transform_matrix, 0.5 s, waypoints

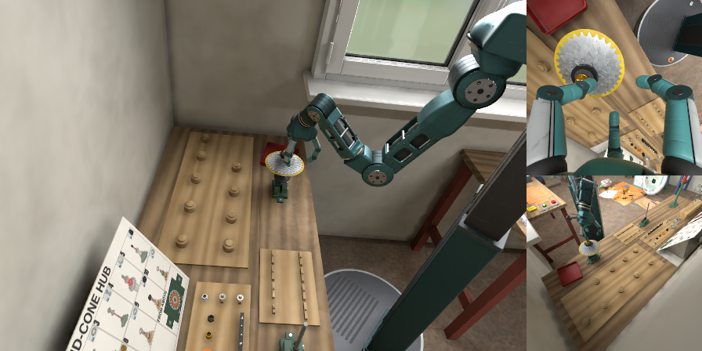R 448 117 212, 0 0 -100, -89 46 0, 69, tips 0 -38 151, 39 23 152, -40 23 152. Base. Camera -7 928 914, 44 -61 -66, -75 -65 11
matrix: -0.456 -0.890 0.000 0.448 -0.890 0.456 -0.004 0.117 0.003 -0.002 -1.000 0.212; gripper: 0.069; thumb: 0.000 -0.038 0.151; index: 0.039 0.023 0.152; middle: -0.040 0.023 0.152
base: 0.000 0.000 0.000

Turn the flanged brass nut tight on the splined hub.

matrix: -0.456 -0.890 0.005 0.465 -0.890 0.456 0.003 0.130 -0.005 -0.003 -1.000 0.212; gripper: 0.075; thumb: 0.000 -0.047 0.153; middle: -0.039 0.022 0.152
